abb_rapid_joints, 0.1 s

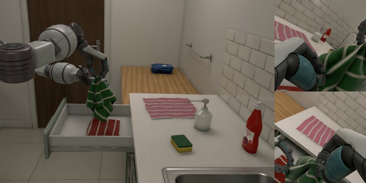R joints 104 40 -82 111 52 -83 72, 739 -71 1121, 3 0 -100, 100 -2 3, 0, tips 22 49 151, 30 69 154, 6 71 153. L joints 58 39 -50 91 111 -27 9, 753 6 984, -14 -92 -36, -97 21 -15, 1, tips 22 -49 152, 30 -69 154, 6 -72 154. Torso joints 509. Base. Camera 635 -1399 1503, 22 92 -33, 97 -22 5
T_ROB_R: MoveAbsJ [104.3,40.1,-81.6,111.0,51.8,-83.4,71.9], vmax, fine, tool0;
T_ROB_R: g_MoveTo 0.3;
T_ROB_R: Set_thumb [21.8,49.4,150.8];
T_ROB_R: Set_index [30.0,69.5,153.5];
T_ROB_R: Set_middle [6.0,70.6,153.4];
T_ROB_L: MoveAbsJ [58.2,38.9,-50.3,91.4,111.4,-27.3,9.4], vmax, fine, tool0;
T_ROB_L: g_MoveTo 1.3;
T_ROB_L: Set_thumb [21.9,-48.7,151.6];
T_ROB_L: Set_index [29.7,-69.2,153.6];
T_ROB_L: Set_middle [6.3,-71.6,153.6];
Set_torso [508.7];
Set_base [0.0,0.0,0.0];

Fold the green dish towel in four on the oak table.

T_ROB_R: g_MoveTo 0.4;
T_ROB_R: Set_thumb [22.1,54.0,149.3];
T_ROB_R: Set_index [29.8,65.6,152.2];
T_ROB_R: Set_middle [6.0,70.1,152.5];
T_ROB_L: g_MoveTo 0.2;
T_ROB_L: Set_thumb [22.1,-55.1,149.6];
T_ROB_L: Set_index [29.1,-64.9,151.4];
T_ROB_L: Set_middle [5.5,-69.8,152.6];
